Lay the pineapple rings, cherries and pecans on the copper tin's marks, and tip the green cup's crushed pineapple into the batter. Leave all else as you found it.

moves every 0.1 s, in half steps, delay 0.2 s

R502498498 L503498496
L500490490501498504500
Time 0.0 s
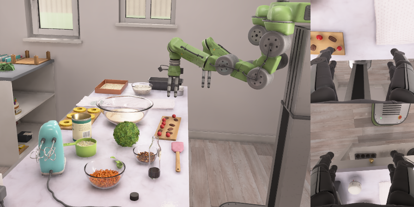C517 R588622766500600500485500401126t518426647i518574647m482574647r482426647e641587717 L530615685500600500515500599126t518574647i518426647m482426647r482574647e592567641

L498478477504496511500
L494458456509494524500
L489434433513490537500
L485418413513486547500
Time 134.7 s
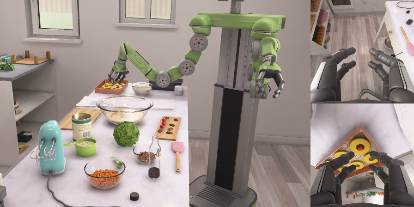C517 R440625777467591527433498426034t518475647i518525646m482524646r482476646e522617754 L627586585486571431402501520031t518524647i518477647m482476647r482523647e645606671

R577486387502480511500
R577486387500478510500
R575486387500476508500
R575488388500474508500
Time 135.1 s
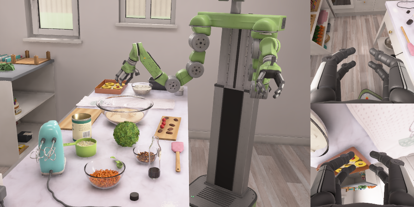C517 R455621753456587524444494417034t518475647i518525646m482525646r482475647e538622745 L627587585486571431402501520031t518524647i518477647m482476647r482523647e645606671

R575488388499472506500
R575488388499470504500
R575488387499468504500
R575486387500468502500
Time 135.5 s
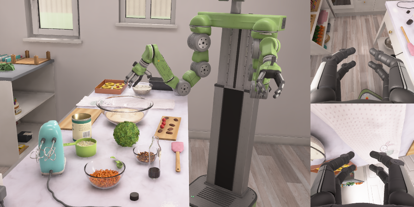C517 R470618729447584515461492408034t518475647i518525646m482525646r482475647e550624741 L628587585486571431402501520031t518524647i518477647m482476647r482523647e645606671

R573486388498468500500
R573486388500466498500
R573488388500466498500
R575488388500466498500
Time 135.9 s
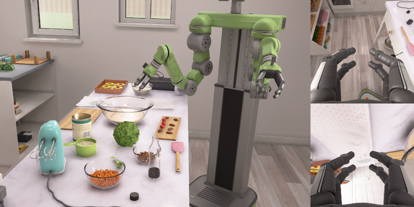C517 R485615704443582503483492402034t518475647i518525646m482525646r482475647e557621737 L628587585486571431402500520031t518524647i518477647m482476647r482523647e645606671

R574490386501466496500
R574498386503468495500
R573506388505470495500
R573520390505472495500
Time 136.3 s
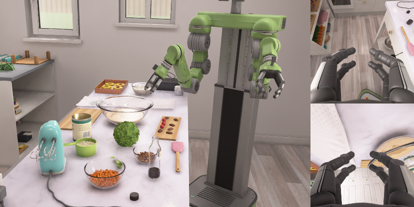C517 R500613680446583491506494400034t518475647i518525646m482525646r482475647e559616731 L628587585486571431402500520031t518524647i518477647m482476647r482523647e645606671

R570534394505474497500
R564544403505478497500
R556544415505482497500
R541536439505486497500
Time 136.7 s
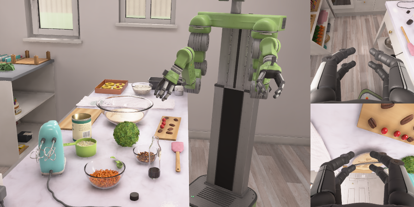C517 R514618657450585486525498403034t518475647i518525646m482525646r482475647e562617720 L628587585486571431402500520031t518524647i518477647m482476647r482523647e645606671

R526524462
R513512484500496498500
hold
hold
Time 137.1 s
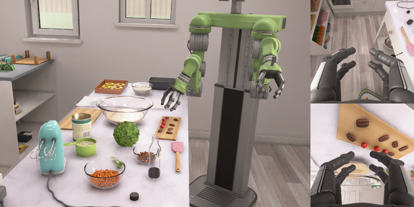C517 R522625645452586485532501405034t518475647i518525646m482525646r482475647e563618714 L628587585486571431402500520031t518524647i518477647m482476647r482523647e645606671

hold
hold
hold
hold
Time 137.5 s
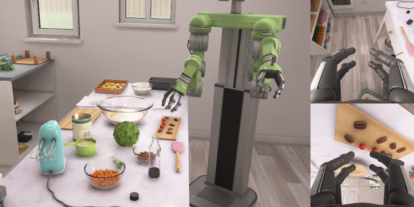C517 R522625645453587484532500405034t518475647i518525646m482525647r482475647e563619714 L628587585486571431402500520031t518524647i518477647m482476647r482523647e645606671

hold
R499500504
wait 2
R500498502
R496504501
R490512498
R482526497498498502500
R475540493
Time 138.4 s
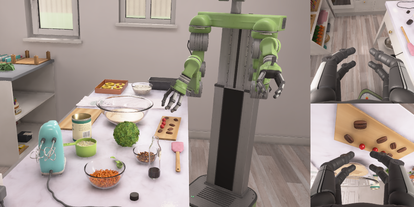C517 R521626645453587484532501405034t518475647i518525646m482525647r482475647e562620714 L628587585486571431402500520031t518524647i518477647m482476647r482523647e645606671

R473546493
R475542493
R482530497
R490518500
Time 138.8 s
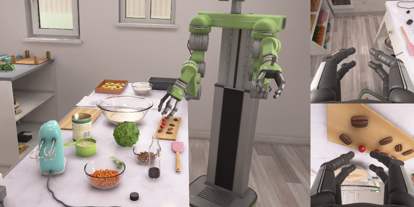C517 R516635643452586483533500406034t518475647i518525646m482525647r482475647e561624715 L628587585486571431402500520031t518524647i518477647m482476647r482523647e645606671

R496506501
R498500502
hold
hold
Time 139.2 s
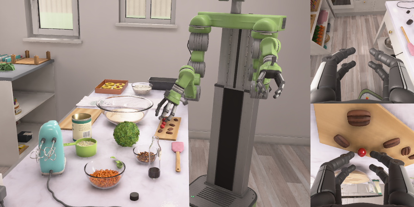C517 R514638642452586483533500406034t518475647i518525646m482525646r482475647e560625716 L628587585486571431402500520031t518524647i518477647m482476647r482523647e645606671

hold
R502500502t500506500i500495500m500495500r500505500
R502502502t500511500i500489500m500489500r500511500
Rt500511500i500489500m500488500r500512500
Rt500503499i500496499m500496499r500504499
Rt500503498i500495498m500496498r500504498
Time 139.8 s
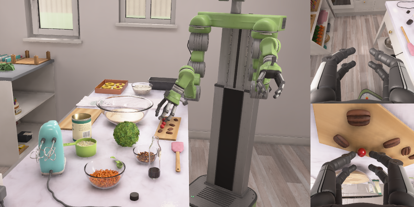C517 R514639642452586483533500406020t518483647i518519647m482519647r482481647e561625716 L628587585486571431402500520031t518524647i518477647m482476647r482523647e645606671

Rt500505498i500493498m500496498r500504498
Ri500494499
hold
hold
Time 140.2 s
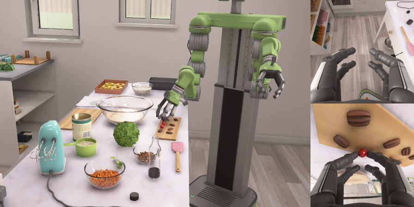C517 R514639642452586483533500406016t518485646i518517646m482512645r482488645e561625716 L628587585486571431402500520031t518524647i518477647m482476647r482523647e645606671

Ri500494498
hold
R500498502
R500496502
R501490504
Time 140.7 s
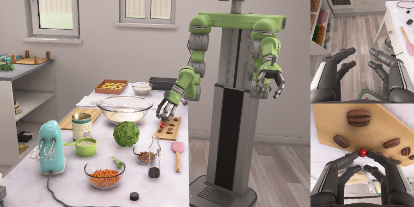C517 R514639642452586483533500406016t518485646i518517647m482511645r482489645e560625716 L628587585486571431402500520031t518524647i518477647m482476647r482523647e645606671

R507478505
R515464509
R518442520500502500500
R514428533500506500500
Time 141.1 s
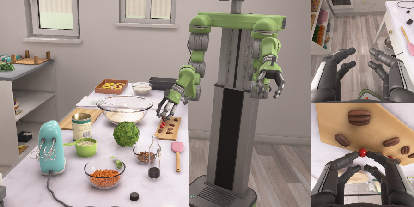C517 R515636643452586483533500406016t518485646i518517647m482511645r482489645e561624715 L628587585486571431402500520031t518524647i518477647m482476647r482523647e645606671

R496420550500512500500
R474422568500518500500
R452434586500524498500
R439452600502528498500
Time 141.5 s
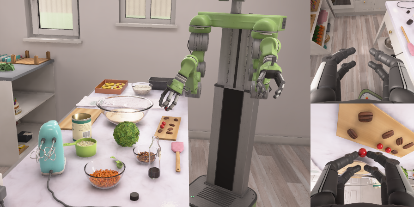C517 R516621650451586485528499404016t518485646i518517647m482511645r482489645e561616717 L628587585486571431402500520031t518524647i518477647m482476647r482523647e645606671

R432472607502532500500
R429488610500536500500
R429498612500538500500
R428504614502538502500
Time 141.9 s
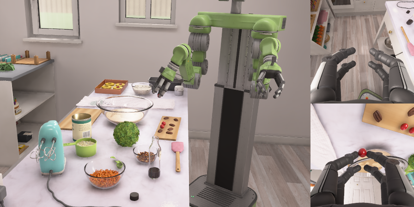C517 R503612672450587496507499400016t518485646i518517647m482511645r482489645e559608729 L628587585486571431402500520031t518524647i518477647m482476647r482523647e645606671

R426508614502540502500
R426510614502540500500
R426508614502540500500
R426508614500540500500
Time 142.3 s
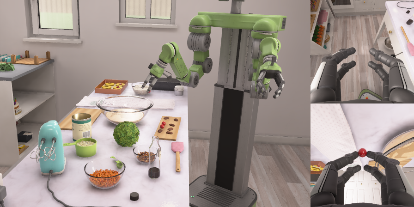C517 R488613695451587509480499402016t518485646i518517647m482511645r482489645e556609735 L628587585486571431402500520031t518524647i518477647m482476647r482523647e645606671

R426510614500540502500
R426510614502540502500
R426508614502538500500
R426508614502536500500
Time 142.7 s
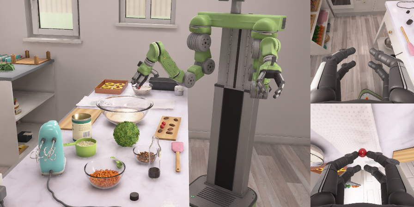C517 R473615719456587522453499412016t518485646i518517647m482511645r482489645e549611738 L628587585486571431402500520031t518524647i518477647m482476647r482523647e645606671

R428508614502534502500
R426508616502532502500
R426508616500530502500
R426508614500528502500
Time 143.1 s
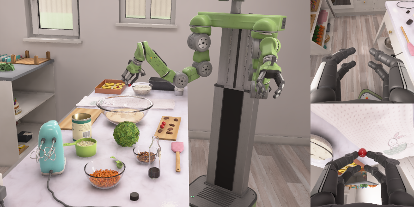C517 R458617744463587533432500426016t518485646i518517647m482511645r482489645e536611742 L628587585486571431402500520031t518524647i518477647m482476647r482523647e645606671

R428506614502526502500
R426506614502526502500
R426506614502524502500
R428506614500520502500
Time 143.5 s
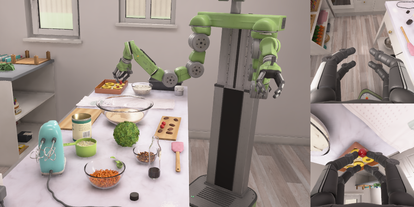C517 R443619768471587540419500442016t518485646i518517647m482511645r482489645e521610749 L627586585486571431402500520031t518524647i518477647m482476647r482523647e645606671

R428506614500518502500
R428506614502518502500
R434504605501516504500
R441504592501514504500
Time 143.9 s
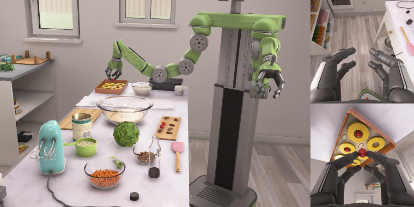C517 R428622792479587544411501455016t518485646i518517647m482511645r482489645e507603759 L627586585486571431402500520031t518524647i518477647m482476647r482523647e645606671

R456502567501508504500
R473498544501504504500
R488498520
R497496505500500502500
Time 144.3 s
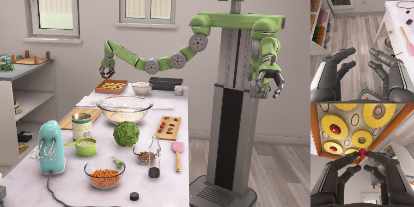C517 R417623809482587546407500463016t518485646i518517647m482511645r482489645e500594766 L627586586486571431402500520031t518524647i518477647m482476647r482523647e645606671

hold
hold
hold
hold
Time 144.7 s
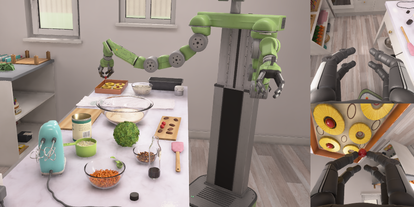C517 R416623811482587546407500464016t518485646i518517647m482511645r482489645e499594767 L627587585486571431402500520031t518524647i518477647m482476647r482523647e645606671

hold
R504496499
hold
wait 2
R504506501
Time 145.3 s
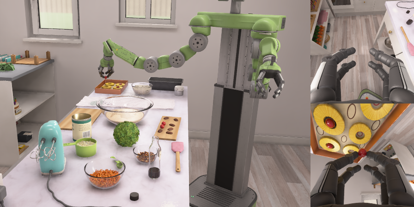C517 R416623811481587546407499464016t518485646i518517647m482511645r482489645e499594767 L627586585486571431402500520031t518524647i518477647m482476647r482523647e645606671

R506514501
R508526502502502500500
R507536504
R506544501
R504544501
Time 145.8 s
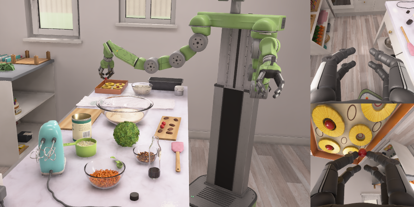C517 R417627811482586547407500464016t518485646i518517647m482511645r482489645e501597766 L627586585486571431402500520031t518524647i518477647m482476647r482523647e645606671

R504536501500500500500
R504526501
R504516501
R504508501
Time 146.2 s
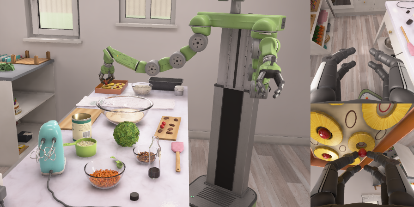C517 R417636811482586547407500464016t518485646i518517647m482511645r482489645e502600766 L627586585486571431402500520031t518524647i518477647m482476647r482523647e645606671

hold
hold
R502498500
hold
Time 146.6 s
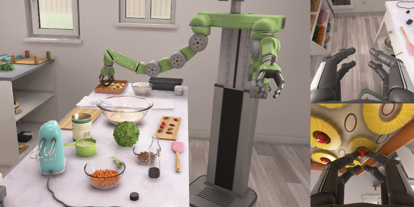C517 R417638811482586547407500464016t518485646i518517647m482511645r482489645e502600766 L627586585486571431402500520031t518524647i518477647m482476647r482523647e645606671

Rt500502499i500495498
Rt500501500i500498500
R504500499t500499500i500501500m500501500r500499500
Rt500499500i500502500m500502500r500498500
Rt500498500i500502500m500503500r500497500
Rt500498500i500503500m500503500r500497500
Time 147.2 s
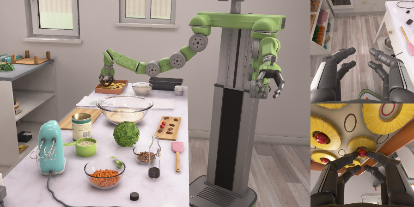C517 R417638811482586547407500464018t518484647i518518647m482512645r482488645e502601766 L627586585486571431402500520031t518524647i518477647m482476647r482523647e645606671

R502498500t500494500i500507500m500507501r500493501
R502490500t500491500i500510500m500510501r500490501
R502480500t500492500i500510500m500509502r500491502
R505460495t500497500i500503500m500506501r500494501
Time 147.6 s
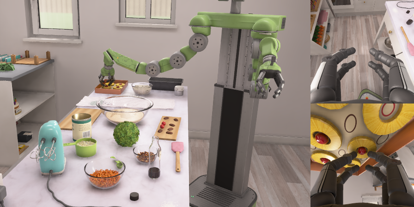C517 R417638811482586547407500464029t518478647i518523647m482518645r482482645e502600766 L627586585486571431402500520031t518524647i518477647m482476647r482523647e645606671

R513444484500498500500i500499500m500504501r500496501
R529440459500494500500i500497500
R544448433500490500500
R557464409500484498500
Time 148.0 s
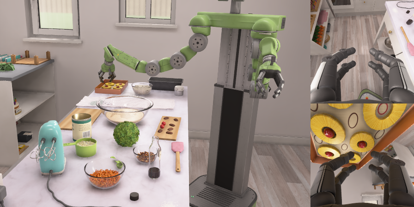C517 R420628807481586547407500462035t518475647i518526647m482524647r482476647e503600764 L627586586486571431402501520031t518524647i518477647m482476647r482523647e645606671

R566476393500482498500
R572482384500480498500
R572484384498478498500
R572484384498476498500
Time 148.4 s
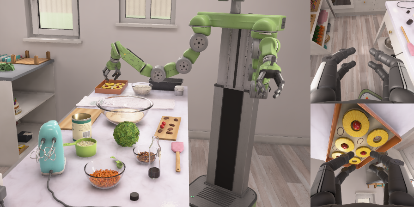C517 R432622785475586544413500451034t518475647i518525646m482525647r482475647e513609754 L627587585486571431402501520031t518524647i518477647m482476647r482523647e645606671

R572484384500476498500
R572484384500474498500
R572486384498472498500
R572484384498470498500
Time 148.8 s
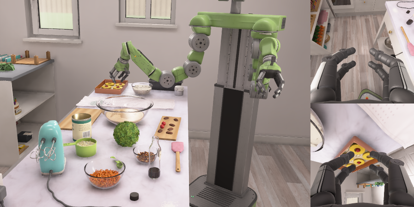C517 R446619761467586539423500436034t518475647i518525646m482525647r482475647e526613745 L627586585486571431402501520031t518524647i518477647m482476647r482523647e645606671

R572484386498468498500
R572484386498466498500
R572486386500466498500
R572486386500464498500
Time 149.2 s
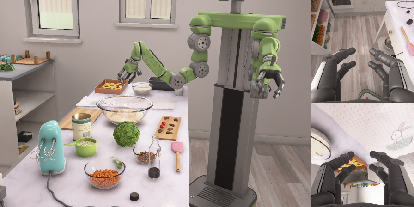C517 R460616736460586530440500420034t518475647i518525646m482525647r482475647e539612739 L628587585486571431402501520031t518524647i518477647m482476647r482523647e645606671

R572486386498462498500
R572484386498460498500
R572484386498460500500
R570486385498460500500
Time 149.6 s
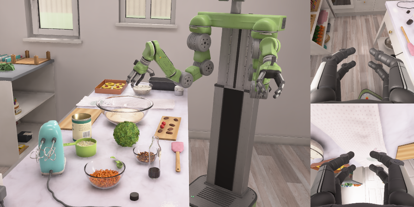C517 R475612711453586519464501407034t518475647i518525646m482525647r482475647e550609736 L628587585486571431402500520031t518524647i518477647m482476647r482523647e645606671

R570486385500458498500
R570488385500458498500
R572492384498460500500
R572498384498460500500
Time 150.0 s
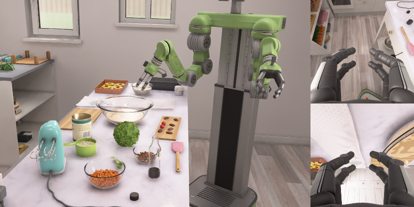C517 R488609687450586505492501400034t518475647i518525646m482525647r482475647e554606730 L628587585486571431402500520031t518524647i518477647m482476647r482523647e645606671

R570504385498462500500
R570508385498462498500
R570512385498464498500
R567518389498466500500
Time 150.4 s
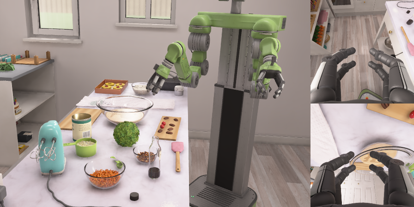C517 R503610662451587491519501402034t518475647i518525646m482525647r482475647e557607720 L628587585486571431402500520031t518524647i518477647m482476647r482523647e645606671

R564530394498470500500
R557546409498476500500
R545556429498480500500
R530552453498486500500
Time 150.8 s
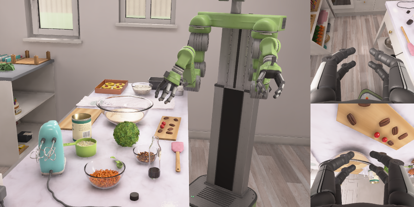C517 R516617639454587482539501408034t518475647i518525646m482525647r482475647e559611709 L628587585486571431402500520031t518524647i518477647m482476647r482523647e645606671

R517538475498492500500
R508520491498496500500
hold
hold
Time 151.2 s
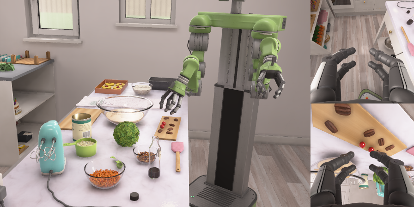C517 R520625632455587478545501411034t518475647i518525646m482525647r482475647e561615708 L628587585486571431402500520031t518524647i518477647m482476647r482523647e645606671

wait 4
R499500504
hold
hold
hold
R496508501
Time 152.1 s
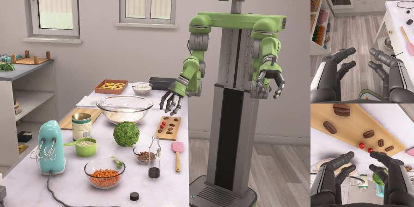C517 R520625632455587478545500411034t518475647i518525646m482525647r482475647e561616708 L628587585486571431402500520031t518524647i518477647m482476647r482523647e645606671

R490520498
R483536495
R477546491
R475544491
R481536494
